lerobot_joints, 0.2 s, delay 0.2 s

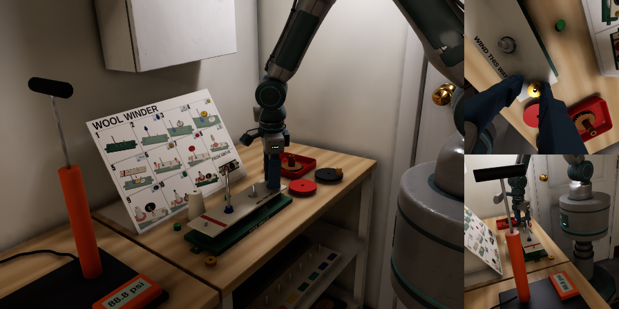R joints -19 31 122 -15 24 165, 481 129 63, 10 -8 -99, 74 -66 12, 34. Torso joints 150. Base. Camera -130 870 517, 66 -65 -37, -71 -70 -6
{"j1.pos": -19.2, "j2.pos": 30.6, "j3.pos": 121.9, "j4.pos": -14.9, "j5.pos": 24.2, "j6.pos": 164.6, "grip.pos": 38, "t1.pos": 150.3, "forward.pos": 0.0, "left.pos": 0.0, "turn_left.pos": 0.0}

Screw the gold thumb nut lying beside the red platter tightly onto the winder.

{"j1.pos": -18.7, "j2.pos": 30.4, "j3.pos": 122.3, "j4.pos": -13.4, "j5.pos": 22.3, "j6.pos": 147.5, "grip.pos": 38, "t1.pos": 150.3, "forward.pos": 0.1, "left.pos": 0.0, "turn_left.pos": 0.0}
